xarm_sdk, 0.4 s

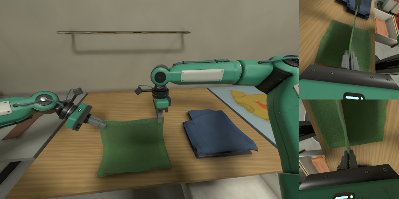R 467 -86 925, -16 1 -99, 99 0 -16, 3. L 463 166 926, -1 -79 -62, -99 -7 12, 3. Base. Head -6 34. Camera 142 -8 1269, 82 -8 -57, -10 -99 0
right.set_servo_cartesian([467.5, -86.0, 924.6, -170.6, -0.3, 90.0])
right.set_gripper_position(24)
left.set_servo_cartesian([462.9, 166.3, 926.1, 169.4, -51.2, -77.5])
left.set_gripper_position(25)
base.move(0.0, 0.0, 0.0)
head.move(-5.8, 34.5)

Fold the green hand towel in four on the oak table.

right.set_servo_cartesian([506.9, -85.8, 883.0, -166.4, -0.2, 90.0])
right.set_gripper_position(30)
left.set_servo_cartesian([502.3, 166.8, 885.2, 164.8, -50.2, -71.1])
left.set_gripper_position(31)
base.move(0.0, -0.1, 0.0)
head.move(-5.7, 34.6)
